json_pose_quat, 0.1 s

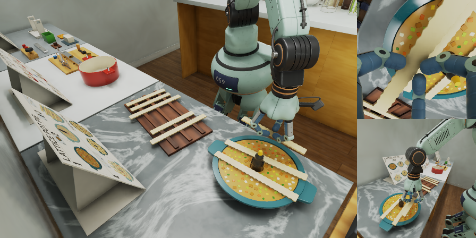R 373 399 121, 0 -1 -100, 99 13 0, 19, tips 0 -23 133, 12 7 129, -11 11 131. Base. Camera 872 581 597, -49 -59 -64, -73 68 -7
{"arm": {"position": [0.373, 0.399, 0.121], "rotation": [0.002, 0.661, 0.750, -0.002], "gripper": 0.019, "thumb": [0.000, -0.023, 0.133], "index": [0.012, 0.007, 0.129], "middle": [-0.011, 0.011, 0.131]}, "base": [0.000, 0.000, 0.000]}

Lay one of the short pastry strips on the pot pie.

{"arm": {"position": [0.370, 0.399, 0.097], "rotation": [0.002, 0.651, 0.759, -0.002], "gripper": 0.004, "thumb": [0.000, -0.018, 0.130], "middle": [-0.010, 0.006, 0.129]}}
